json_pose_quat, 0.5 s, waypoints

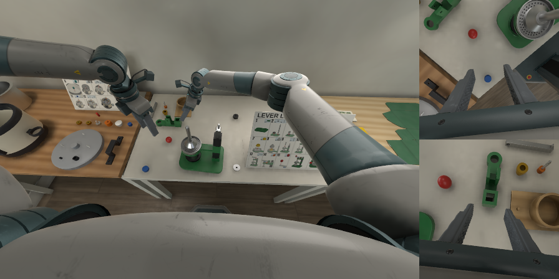R 667 178 103, 1 45 -89, 100 -3 0, 62. L 454 263 247, -1 -1 -100, -57 -82 2, 58. Base. Camera 126 6 703, 53 2 -85, 4 -100 0
{"right": {"position": [0.667, 0.178, 0.103], "rotation": [0.161, -0.698, -0.678, -0.165], "gripper": 0.062}, "left": {"position": [0.454, 0.263, 0.247], "rotation": [0.008, 0.954, -0.299, -0.002], "gripper": 0.058}, "base": [0.000, 0.000, 0.000]}

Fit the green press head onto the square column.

{"right": {"position": [0.667, 0.181, 0.102], "rotation": [0.162, -0.695, -0.680, -0.169]}, "left": {"position": [0.455, 0.300, 0.202], "rotation": [0.005, 0.954, -0.299, -0.001]}}
